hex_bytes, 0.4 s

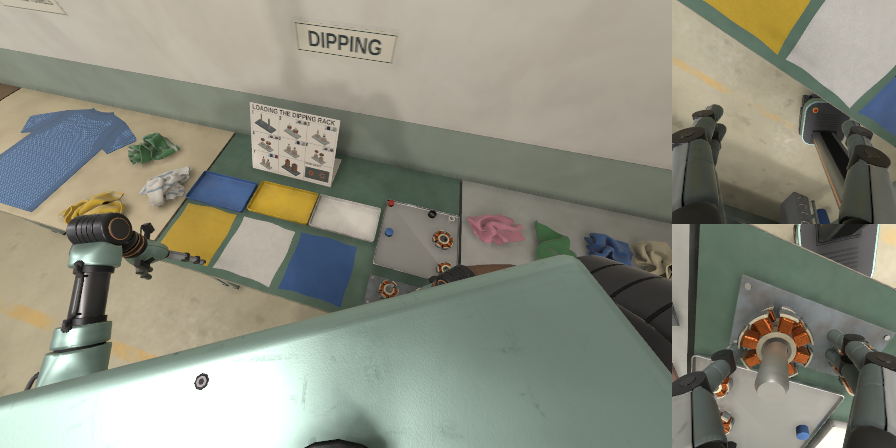R 297 788 142, 0 100 0, -99 0 -11, 93, tips 0 -55 146, 12 55 147, -12 55 147. L -477 641 209, 0 100 0, 97 0 23, 126, tips 0 75 145, 12 -74 147, -12 -74 147. Base. Camera 874, 0 88 48, 100 0 0

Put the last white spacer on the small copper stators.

8057D05018008008003FB80083480E8008008008008008007FF8077FD800800800000800800800800800800800800800800800800
